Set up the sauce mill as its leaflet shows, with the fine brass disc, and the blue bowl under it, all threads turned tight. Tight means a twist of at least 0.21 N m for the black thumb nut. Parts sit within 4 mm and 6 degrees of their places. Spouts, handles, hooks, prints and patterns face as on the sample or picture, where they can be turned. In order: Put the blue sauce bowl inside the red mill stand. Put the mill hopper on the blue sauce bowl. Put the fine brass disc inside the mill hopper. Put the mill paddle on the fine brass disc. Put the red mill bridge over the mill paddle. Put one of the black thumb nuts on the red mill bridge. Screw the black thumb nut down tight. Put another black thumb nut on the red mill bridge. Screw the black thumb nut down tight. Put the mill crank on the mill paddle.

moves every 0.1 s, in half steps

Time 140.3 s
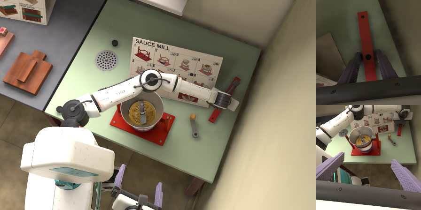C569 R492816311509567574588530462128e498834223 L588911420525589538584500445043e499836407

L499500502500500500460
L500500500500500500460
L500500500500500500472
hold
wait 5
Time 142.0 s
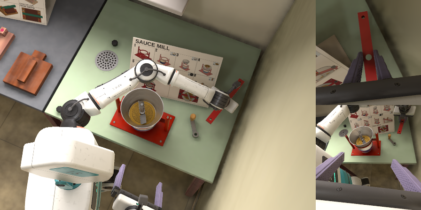C569 R492816312509567574588530463128e498834223 L585893411529589535577500436028e495824413

L486432487
L479414493
L473404493
L469402491
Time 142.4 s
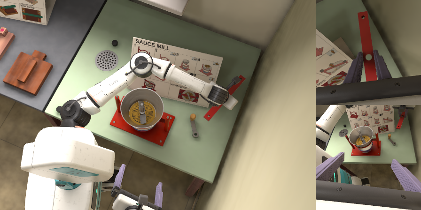C569 R492816312509567574588530463128e498834223 L580876409531589534575500434028e491817416

L466402492
L466404492
L465404492
L463404491
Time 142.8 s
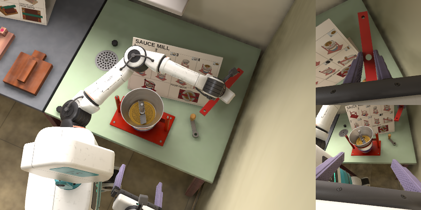C569 R492816312509567574588530463128e498834223 L573855407530589534575500434028e486808418

L463404491e481454494
L463404491
L463404491
L465410492
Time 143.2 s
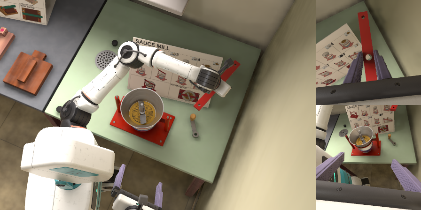C569 R492816311509567574588530463128e498834223 L565834405530589534575500434028e482799417

L472430495
L480454496
L491478496
L498492499
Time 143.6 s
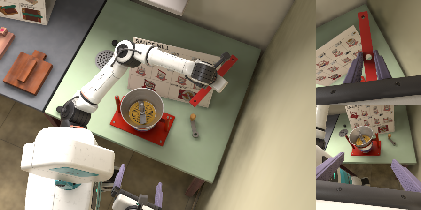C569 R492816311509567574588530463128e498834223 L560823405530589534575500434028e480795415

hold
L500500500
B499500501
B496500509
